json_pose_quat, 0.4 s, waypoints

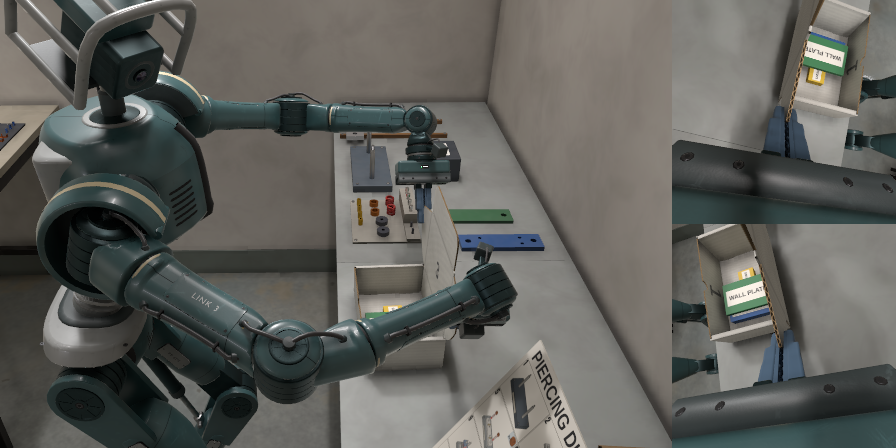R 582 -164 161, -1 58 -81, 100 -3 -4, 2. L 582 165 162, -1 -59 -81, -100 -3 3, 2. Base. Camera 335 -964 889, 4 84 -55, 100 -5 0
{"right": {"position": [0.582, -0.164, 0.161], "rotation": [0.226, -0.687, -0.658, -0.207], "gripper": 0.002}, "left": {"position": [0.582, 0.165, 0.162], "rotation": [0.226, 0.684, -0.660, 0.211], "gripper": 0.002}, "base": [0.000, 0.000, 0.000]}

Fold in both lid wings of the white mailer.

{"right": {"position": [0.557, -0.157, 0.161], "rotation": [0.176, -0.807, -0.507, -0.248], "gripper": 0.000}, "left": {"position": [0.558, 0.159, 0.162], "rotation": [0.171, 0.806, -0.509, 0.251], "gripper": 0.000}}
